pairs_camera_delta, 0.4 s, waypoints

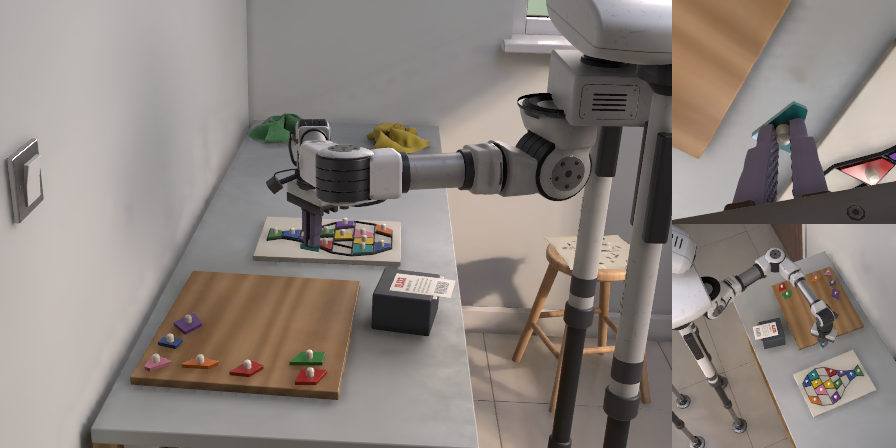R -50 32 1943, -2 93 38, -64 -30 71, 11. Base. Camera 851, 2 -92 -38

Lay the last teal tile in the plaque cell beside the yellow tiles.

position x=+50 y=-28 z=+97 rotation rx=+0.1 ry=+3.6 rz=+1.1 grip=-5 | base forward=-1 left=+0 turn_left=+0.0
